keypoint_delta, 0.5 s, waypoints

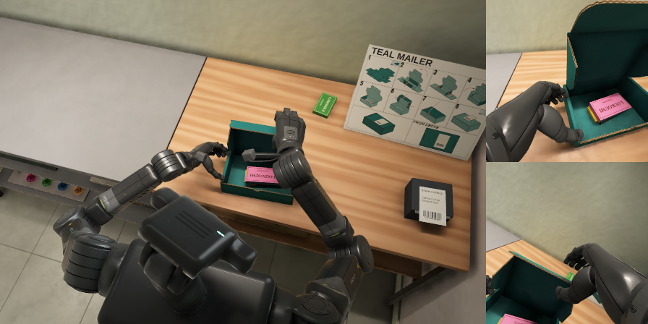R 61 916 597, -13 87 47, 18 -45 88, 52, tips 15 13 124, 21 80 126, 4 81 126, -12 81 122, -28 83 109. L -105 1104 596, 57 81 -10, -14 -3 -99, 74, tips 20 -2 124, 21 -92 125, 4 -90 125, -13 -91 121, -27 -93 108. Base. Camera 1969, -3 88 48, 100 4 0

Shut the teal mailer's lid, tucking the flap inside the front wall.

R488476579495503416501547438t500500500m500500500r500499501l500499500 L502509498498502504497503495t495498501i499501500m500500500r500500500l500500500 B500500500
